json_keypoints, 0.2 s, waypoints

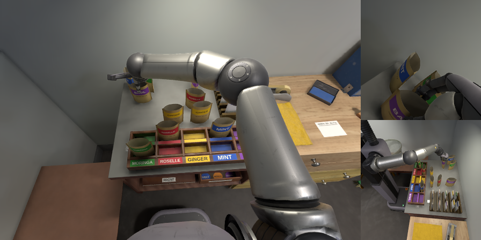R 611 128 107, 0 17 -99, 100 1 0, 29, tips 12 16 105, 20 57 106, 5 58 105, -8 34 56. Base. Head -4 57. Camera 122 -5 589, 54 -4 -84, -7 -100 0
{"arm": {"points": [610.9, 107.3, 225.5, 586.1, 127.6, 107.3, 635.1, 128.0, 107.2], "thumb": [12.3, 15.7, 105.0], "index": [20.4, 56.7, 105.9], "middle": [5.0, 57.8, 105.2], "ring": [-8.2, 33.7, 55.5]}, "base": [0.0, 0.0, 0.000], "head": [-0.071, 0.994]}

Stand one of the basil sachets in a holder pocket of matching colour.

{"arm": {"points": [604.8, 98.4, 272.4, 587.8, 118.8, 154.2, 621.0, 119.1, 154.1], "thumb": [13.4, 23.3, 103.7], "index": [19.3, 54.0, 105.1], "middle": [4.9, 56.0, 104.8], "ring": [-8.2, 33.7, 53.6]}, "base": [-0.1, 0.0, 0.000]}
